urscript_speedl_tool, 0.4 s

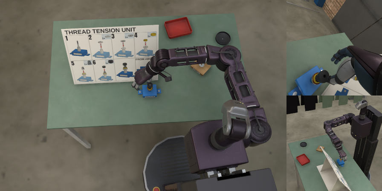R 4 1184 464, 1 100 1, -91 1 -40, 41, tips 9 11 104, 20 64 105, 6 64 105, -8 33 55, -18 33 49. Base. Camera 1278, 0 94 33, 100 0 0

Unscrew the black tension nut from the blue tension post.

speedl(in_tool([0.040, -0.004, 0.000, 0.00, 0.00, 0.19]), a=5)
rq_move(149)
set_thumb([0.006, 0.006, 0.001])
set_index([0.000, 0.000, 0.000])
set_middle([0.000, 0.000, 0.000])
set_ring([0.000, 0.000, 0.000])
set_little([0.002, 0.000, 0.003])
set_base([0.000, 0.000, 0.000])
